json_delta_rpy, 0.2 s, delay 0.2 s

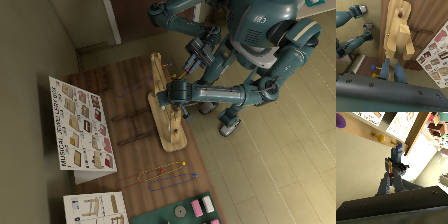R 474 45 395, 94 33 6, -23 78 -59, 12. L 575 71 329, -14 -40 -91, 93 -37 2, 13. Base. Camera 840 409 1097, -26 -35 -90, -78 62 -2

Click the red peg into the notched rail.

{"right": {"position": {"x": 8.6, "y": 26.0, "z": -24.2}, "rotation": {"roll": 0.6, "pitch": -6.8, "yaw": -8.2}, "grip": 0.00}, "left": {"grip": 0.00}}
